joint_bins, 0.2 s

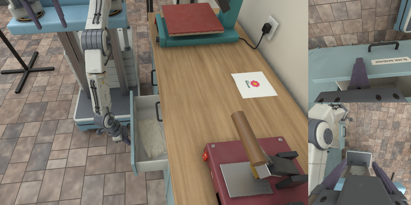R joints -38 1 117 0 62 38, 530 9 1119, 0 0 -100, 0 -100 0, 80. L joints -4 95 57 -32 34 121, 772 225 604, 0 29 -96, -100 1 0, 0. Torso joints 741. Camera 1198 330 1465, -61 4 -79, 9 100 -2

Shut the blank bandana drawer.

128 128 128 128 128 128 255 134 139 113 94 145 147 0 128
